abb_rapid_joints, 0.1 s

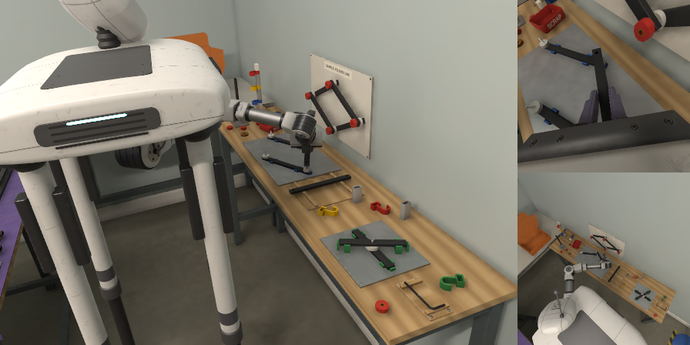R joints 35 90 97 98 134 100 -110, 450 -580 56, 67 -27 -69, -37 -93 0, 19. Torso joints 556. Base. Camera -902 -111 723, 87 -18 -47, -24 -97 -9
MoveAbsJ [34.7,90.3,96.8,97.8,133.8,100.0,-109.7], vmax, fine, tool0;
g_MoveTo 19.0;
Set_torso [555.5];
Set_base [0.0,0.0,0.0];

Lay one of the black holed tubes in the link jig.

MoveAbsJ [34.7,90.0,97.1,97.7,134.1,99.8,-109.9], vmax, fine, tool0;
g_MoveTo 0.0;
Set_base [-0.1,0.0,0.0];
